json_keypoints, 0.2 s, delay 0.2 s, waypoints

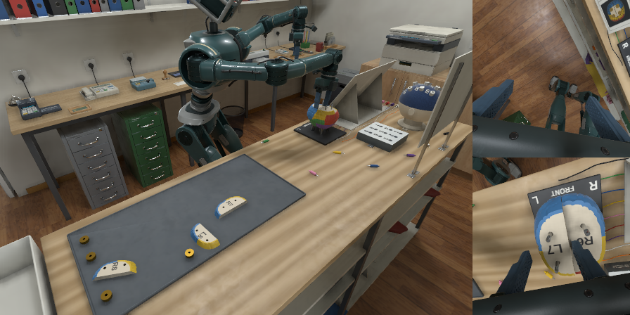R 540 -13 155, -7 -12 -99, 55 82 -14, 61. L 368 331 284, 0 0 -100, 19 -98 0, 110. Base. Camera 530 -1223 642, -26 79 -56, 95 31 -2
{"right": {"points": [548.7, 1.5, 273.7, 517.9, -45.9, 160.3, 562.8, 20.9, 149.3]}, "left": {"points": [367.8, 331.4, 403.6, 380.3, 267.6, 283.6, 355.7, 395.3, 283.6]}, "base": [0.0, 0.0, 0.000]}

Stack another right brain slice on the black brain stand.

{"right": {"points": [486.4, -124.6, 275.8, 448.0, -165.1, 162.1, 503.7, -107.0, 151.6]}, "left": {"points": [367.7, 330.9, 404.0, 379.7, 267.2, 284.0, 356.1, 395.0, 284.1]}, "base": [0.0, -0.1, 0.000]}
